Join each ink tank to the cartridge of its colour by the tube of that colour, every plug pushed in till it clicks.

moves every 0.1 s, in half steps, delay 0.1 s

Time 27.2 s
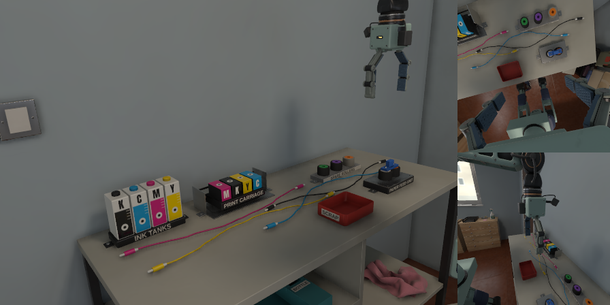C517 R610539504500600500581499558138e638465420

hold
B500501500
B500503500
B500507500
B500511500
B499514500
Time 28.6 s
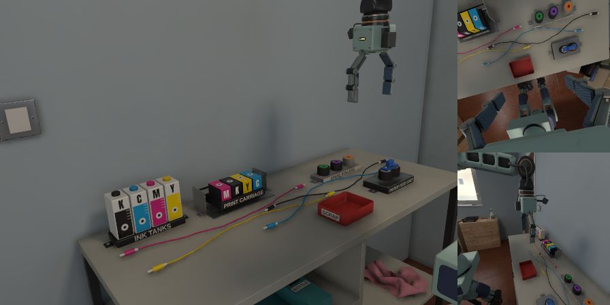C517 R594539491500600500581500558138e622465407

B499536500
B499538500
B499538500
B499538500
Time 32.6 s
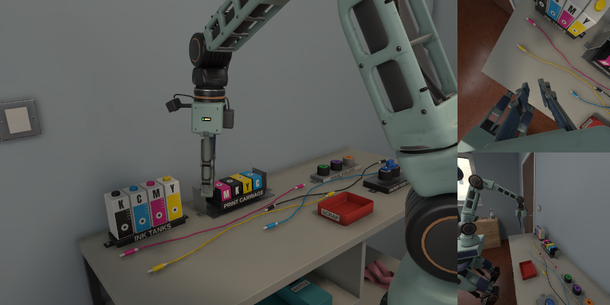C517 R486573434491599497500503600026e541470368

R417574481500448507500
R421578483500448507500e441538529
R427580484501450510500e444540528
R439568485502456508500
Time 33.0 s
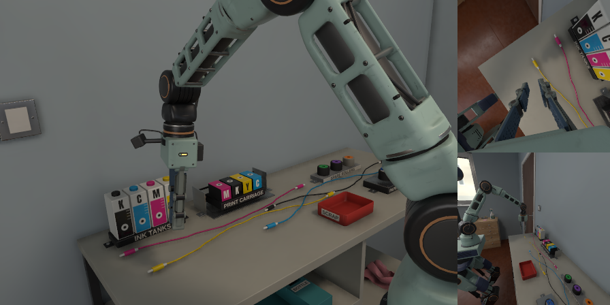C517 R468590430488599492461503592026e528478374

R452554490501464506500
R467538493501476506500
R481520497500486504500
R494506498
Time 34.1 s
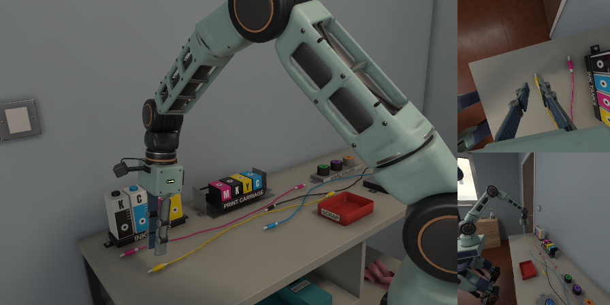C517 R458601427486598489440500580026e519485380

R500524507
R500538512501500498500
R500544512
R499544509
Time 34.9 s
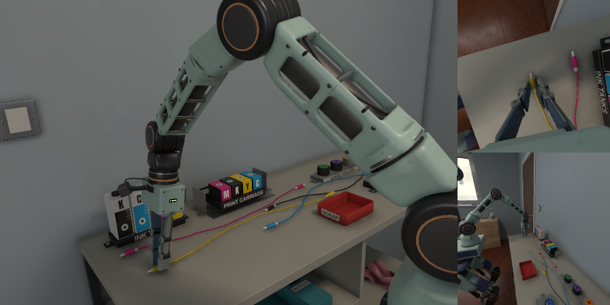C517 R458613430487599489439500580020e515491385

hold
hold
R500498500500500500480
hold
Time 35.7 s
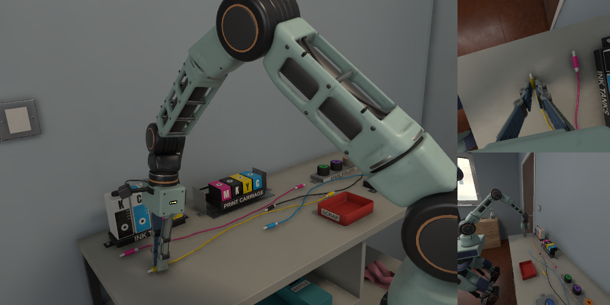C517 R458614430487599490440500580011e515492385

hold
hold
R500494500500502500500
R501486503500504500500
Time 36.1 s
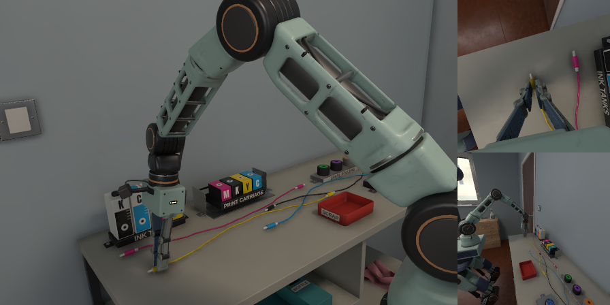C517 R458614430487599490440500580010e515492385

R503472507500512500500
R507462512500522500500
R512456519500536500500
R517458530500546500500
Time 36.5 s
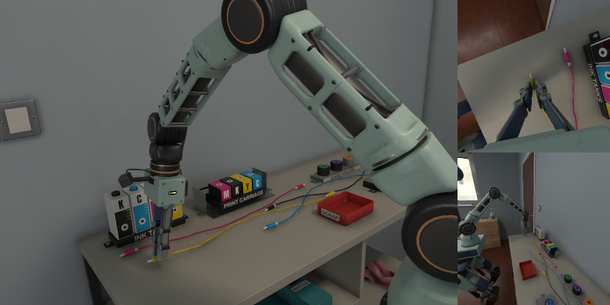C517 R459607432485599492450500587010e517489383

R520466539500550500500e507486485
R526476545500550500500e502494489
R527484550500550500500
R529488554500552500500
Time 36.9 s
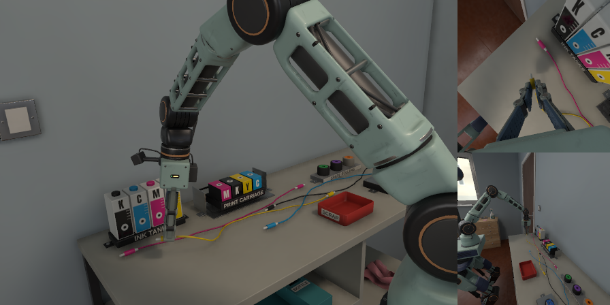C517 R464600441483599497486500599010e519486380

R529490554500554500500
R529492554501552498500
R528492553501550498500
R524494551500552500500
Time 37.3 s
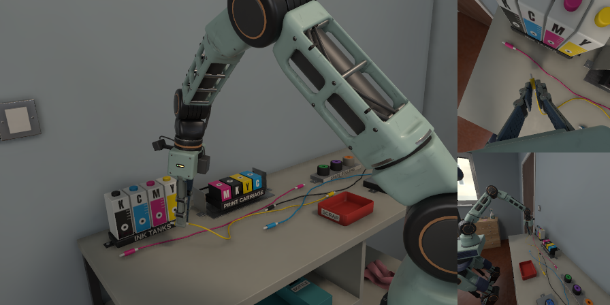C517 R471598452484599504525500597010e519486381

R513500546500552500500
R502508542501552498500
R489516536503550499500
R482518531502548501500e461536501
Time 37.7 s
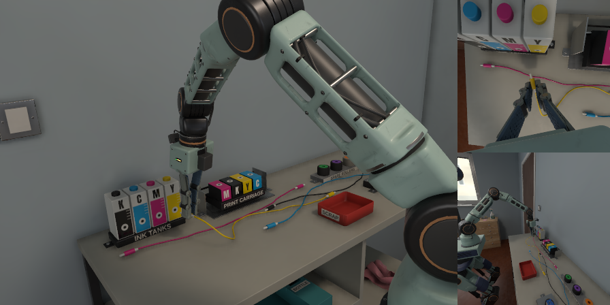C517 R473599462487599510560500580010e515490383

R482516529500540500500e463536502
R482514524500530500500
R488508519502518501500
R492504512502508501500
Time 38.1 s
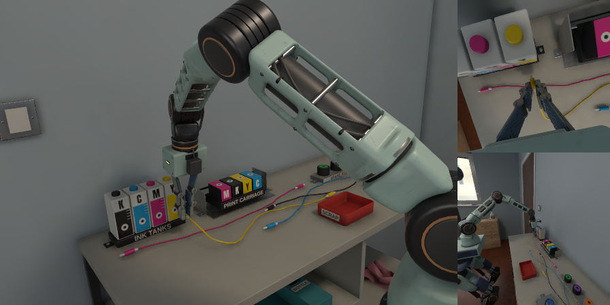C517 R469602468490599513579500561010e508497384

hold
R499500502
hold
hold
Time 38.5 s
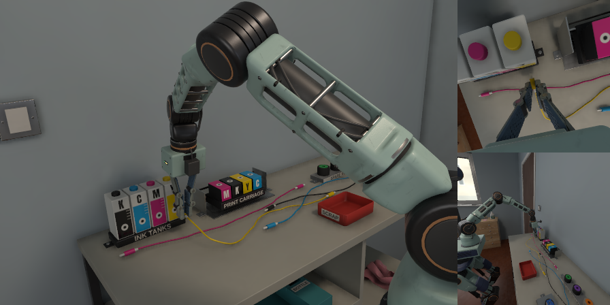C517 R468602469490598514580500559010e507498384

hold
hold
hold
hold
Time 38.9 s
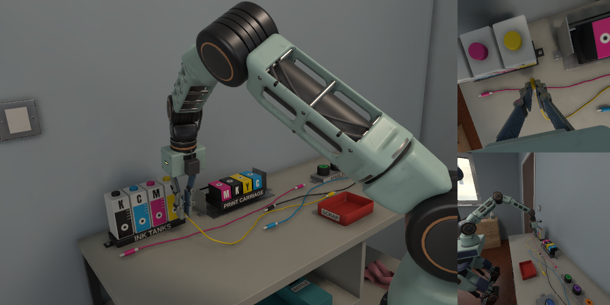C517 R468602469490598514580500559010e507498384

R495502504
R492502509
R489504514
R485502519500502500500
R483502520
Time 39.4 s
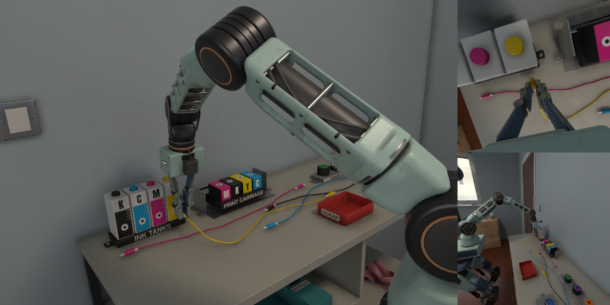C517 R467603471490599514580500560010e506500386

R482500521501500503500
R481496526504500505500
R477494533508500505500
R474492533510500506500
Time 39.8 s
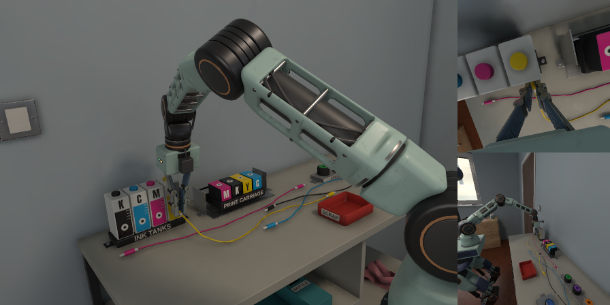C517 R464603474490599513581500559010e505504390

R474492533510500506500
R476492534511500509500
hold
hold
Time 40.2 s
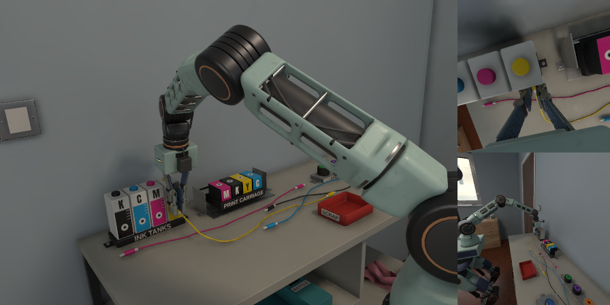C517 R463603476490599514581500559011e505506391

hold
hold
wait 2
R489496514505500503500
R498500503502500501500
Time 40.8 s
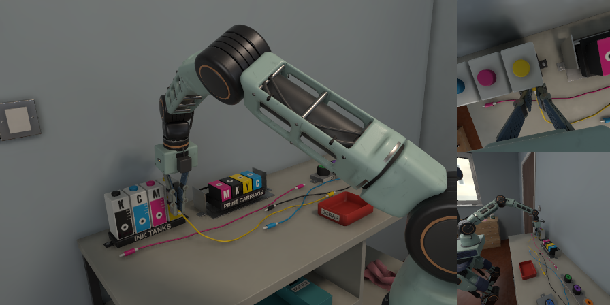C517 R463603476490599514581500559010e505506391

R499500502
R499500502500500500515
hold
hold
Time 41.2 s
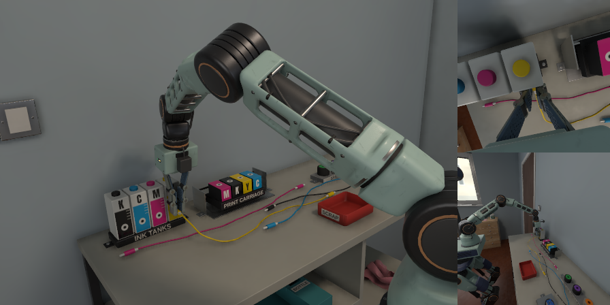C517 R463603476490599513580500560011e505505391

hold
hold
R502494497
R504486493
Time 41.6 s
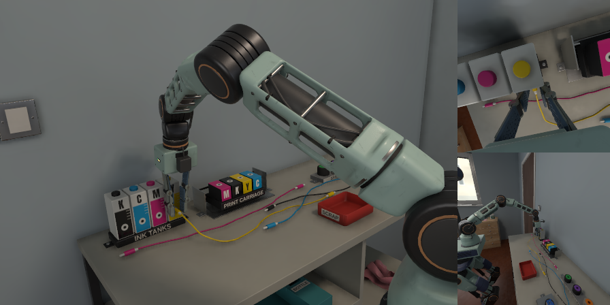C517 R462603476490599514580500560025e505505391

R510472485500494500500
R513464473500486500500
R509464463500474500500e517462473
R499474461500464500500e517468477
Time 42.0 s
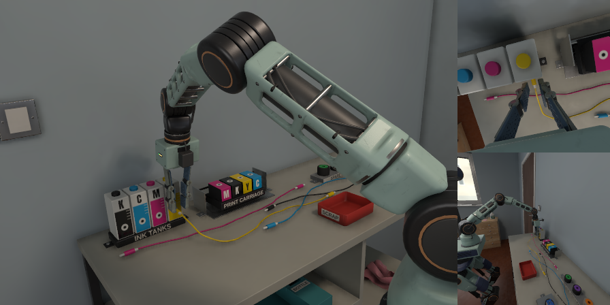C517 R464598473489599513577500563026e508500388

R484488466500456500500e513482491
R469498471500452500500
R463504472498448499500
R462504474498446499500
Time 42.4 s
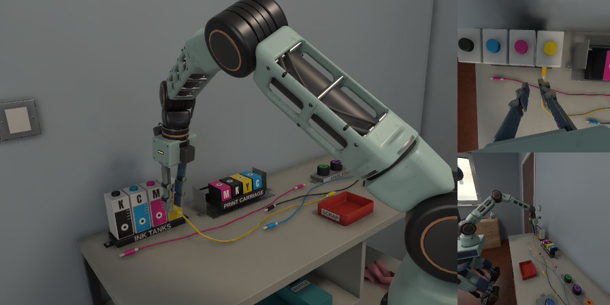C517 R461594465486598510554500584025e510496385

R464506475500448500500
R462506474499448502500
R463506472499448502500
R465506473500448500500
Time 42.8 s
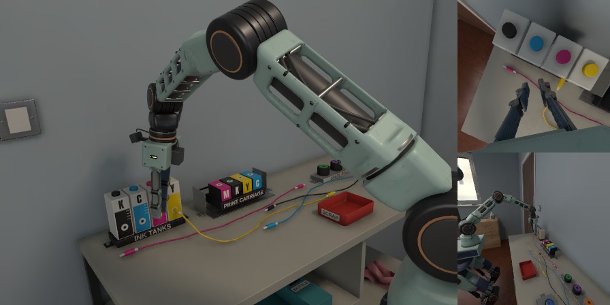C517 R453595459483599503517500599026e511497388

R463506472500448500500
R462508474500448500500
R466512476500448500500e485524509
R467514474499450502500
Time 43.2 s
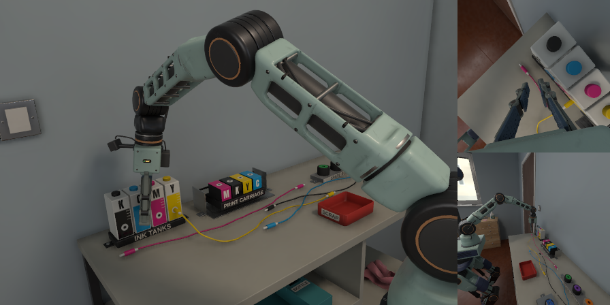C517 R445597454484599496478500598025e509501391

R468518475499456502500
R474518481499466502500
R483516486500476500500
R490512494502486501500
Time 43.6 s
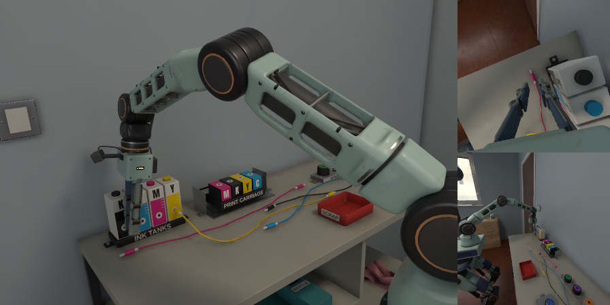C517 R439600448486599491447501585025e506506393

R495506497
hold
hold
hold
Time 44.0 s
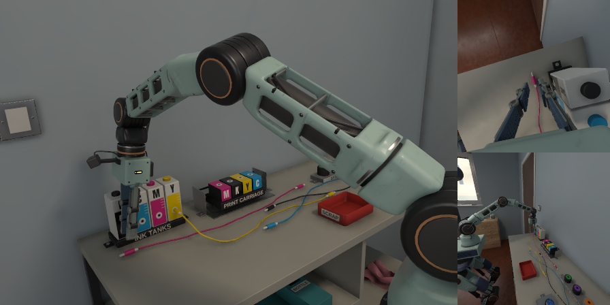C517 R437602447486599490442500582026e505507393

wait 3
R500510500500500500495
R501524498502500501500
R501538498503498502500
R499542497503498502500
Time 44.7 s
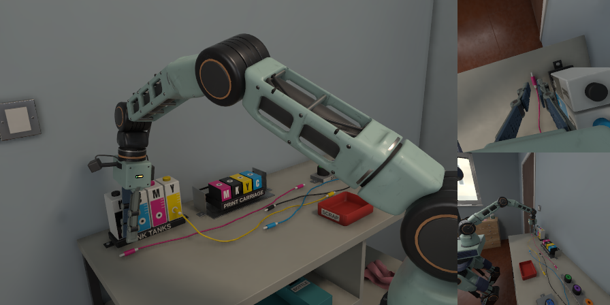C517 R437605447485599491442499582021e505508393

R499538497503498502500
R498532499
R500520500
R502512501
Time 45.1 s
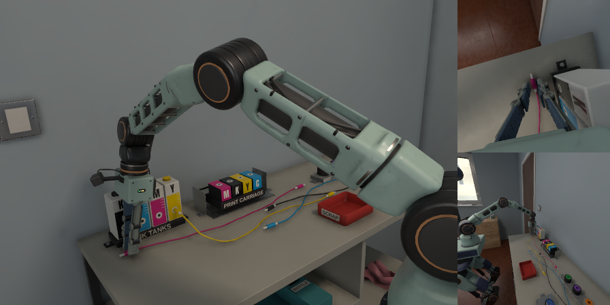C517 R437613447484598493441497581021e504509393

R502506501
R500502500
R500502500500500500480
hold
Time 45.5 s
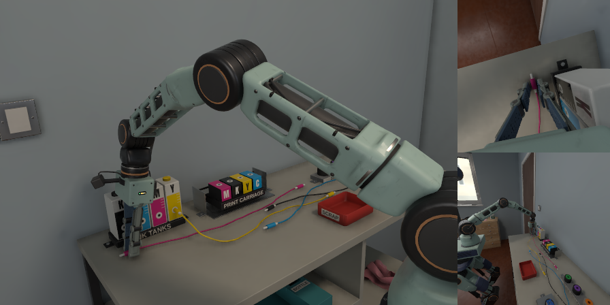C517 R437614447484598493441497581021e504510394

hold
hold
hold
hold
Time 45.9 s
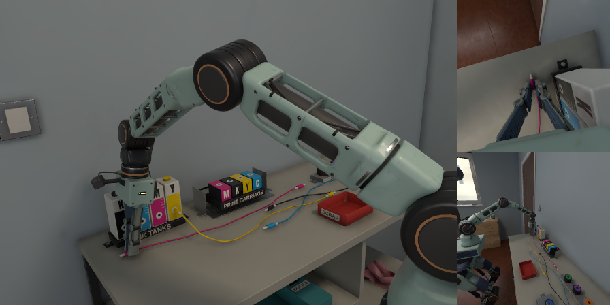C517 R437614447484598493441497581011e504510394

hold
hold
R500494500500502500500
R502484497500504500500
R504464486500512500500
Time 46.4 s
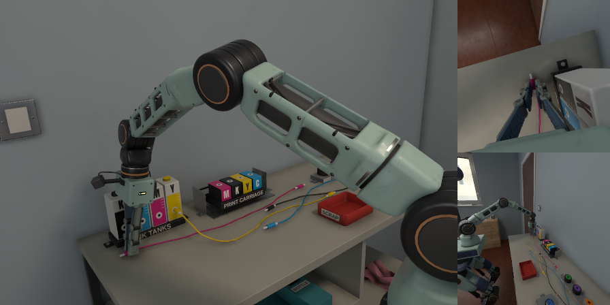C517 R437614447484598493442497581010e504509394

R507448474500522500500
R512440451500534500500e514438440
R521444430498544499500e521430423
R524454418498550499500e524432418
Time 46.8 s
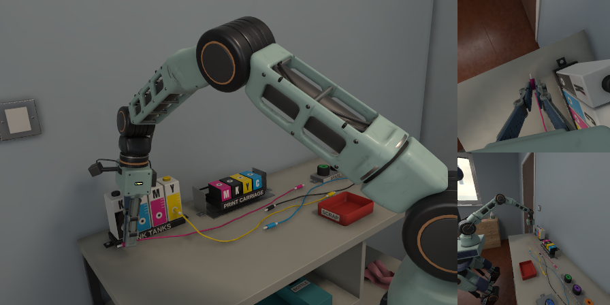C517 R439604441482598495455496589010e507500386

R523466420497552498500e524442421
R513478449497552498500e513468442
R506488487498552499500e501490465
R510496533498550499500e491506492
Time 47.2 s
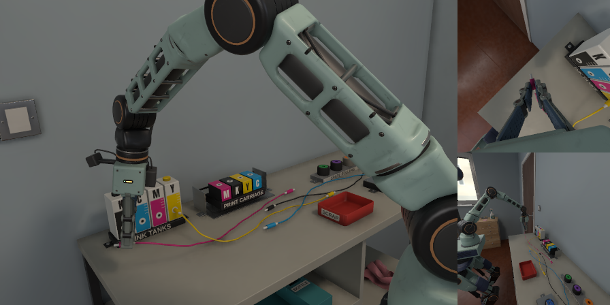C517 R443596426482598501492497600010e512487370

R523502564497552501500e488512511
R547506579497552501500
R565508584500552500500
R567510581500552500500
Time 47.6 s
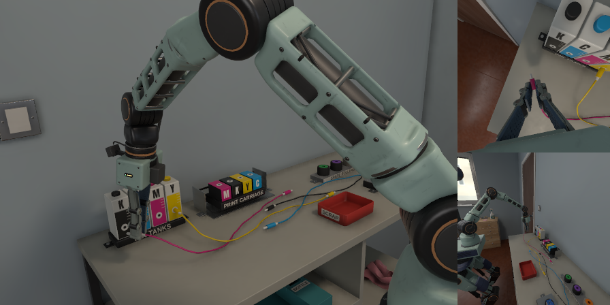C517 R449596437484598506531499595010e510489371

R557514579500552500500
R532520573500548500500
R511522561500546500500
R490522548500538500500
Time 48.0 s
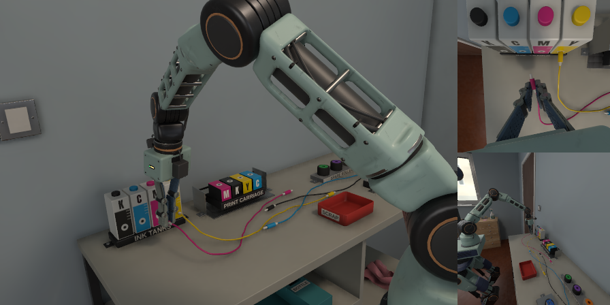C517 R460599454487598512564500577010e509492377

R481518538500528500500e469544516
R483512523500518500500
R489506510
R497500505502502501500
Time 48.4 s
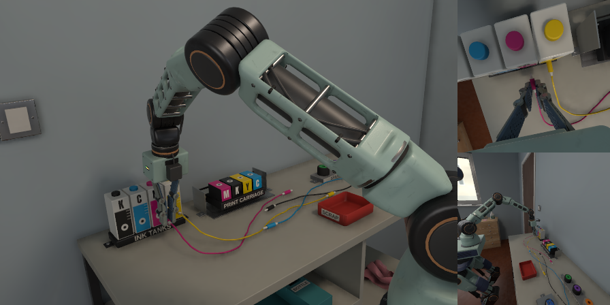C517 R458603462490599513580500560010e503501380

hold
hold
hold
hold
hold
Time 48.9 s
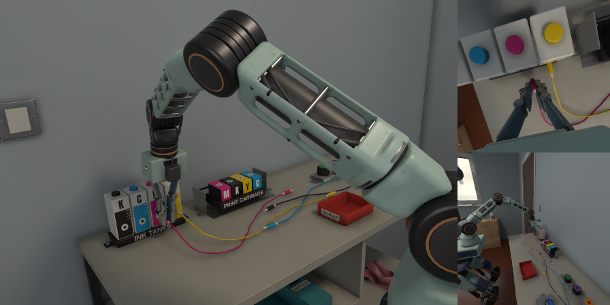C517 R457603463490598514580500560010e503501380

hold
R496500502
R493500507498502499500
R490500512
R489500517
R485500519502500501500
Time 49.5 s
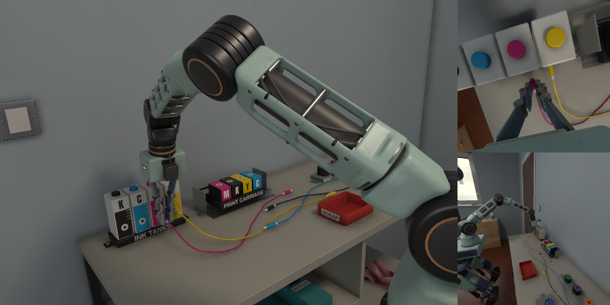C517 R456603464490599514581500559010e502503382

R483498523502500504500
R479494525506500506500
R475492532508498505500
R473492535510498506500
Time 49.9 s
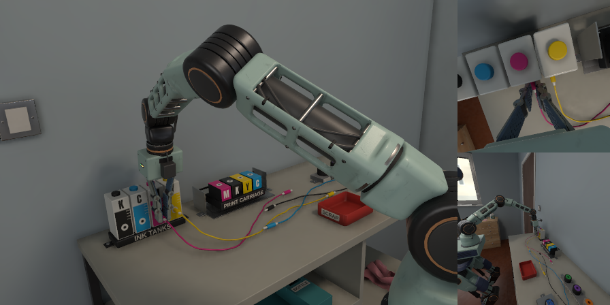C517 R454603467490599513581500559010e502506385

R472492537511500509500
R475492532
R477492528
hold
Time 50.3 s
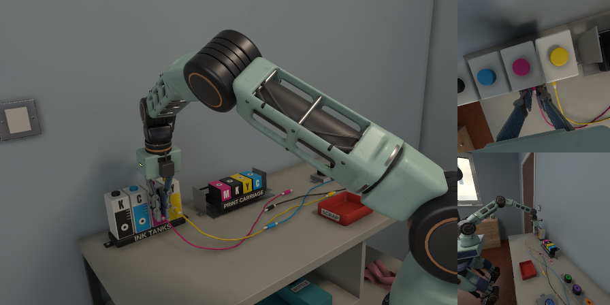C517 R453603468490599514581500559010e501508386

hold
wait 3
R488496516505500503500
R495500504502500501500
R499500502
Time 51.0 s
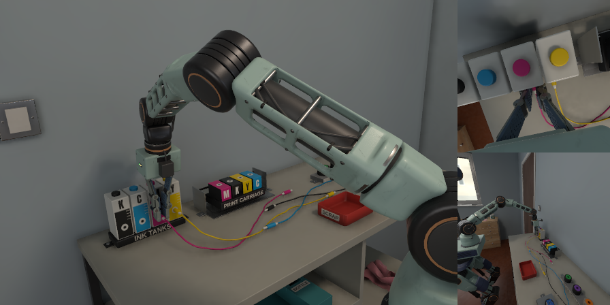C517 R453603468491599513581499559010e501508386

R499500502500500500516
R499500502500500500500
hold
hold
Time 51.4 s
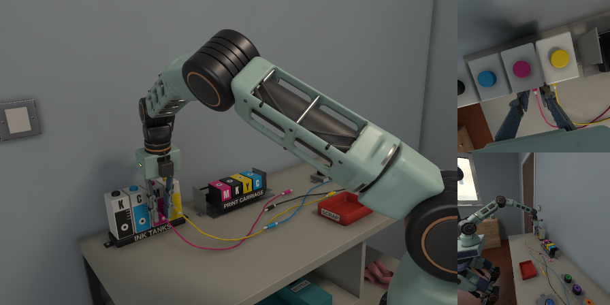C517 R453603469491599514581500559027e501507386

hold
R501492498
R504482493500498500500
R517468485500492500500
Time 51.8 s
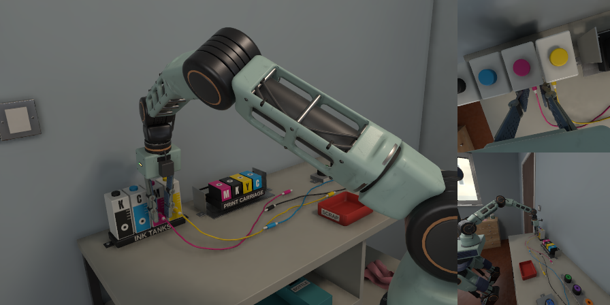C517 R453602468490599514581500559026e502507386

R533458481500482500500
R554458489500470500500e536448488
R571468505500458500500e544454505
R581480525498450499500
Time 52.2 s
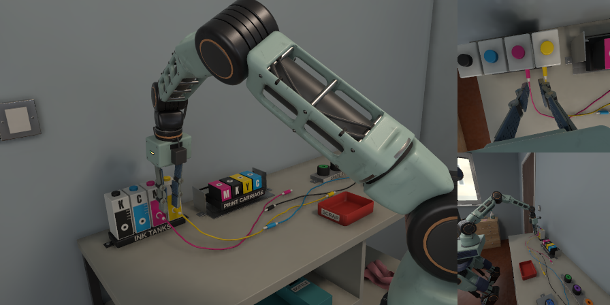C517 R462593466488598512569499572026e507497382

R585486538498446499500
R588492544500444500500
R588496544500444500500
R587498546500444500500
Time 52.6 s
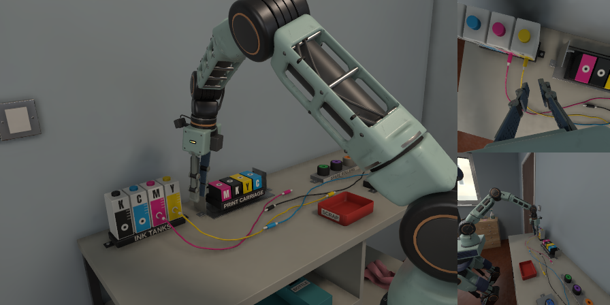C517 R481591473484599506535500594026e519491390

R589500547500444500500
R589502547500442500500e539512554
R587504546500442500500
R585510545500444500500
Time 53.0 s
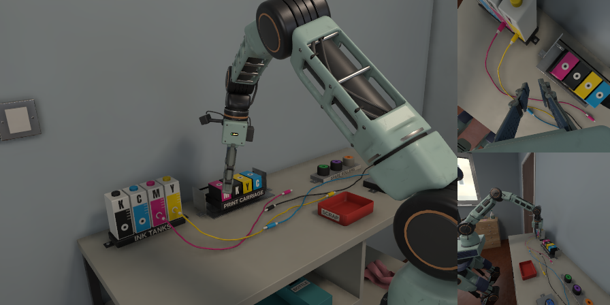C517 R502591485483599498488500599026e531493405

R586516543500444500500
R582526543500444500500
R579534541500446500500
R568536534500452500500
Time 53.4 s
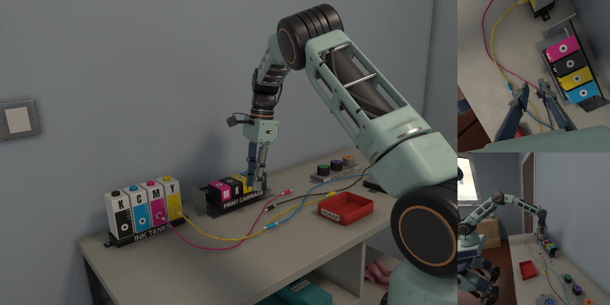C517 R518595493485598491453501588026e538498414

R556532528502458501500
R536526518502472501500
R520518510501484498500
hold
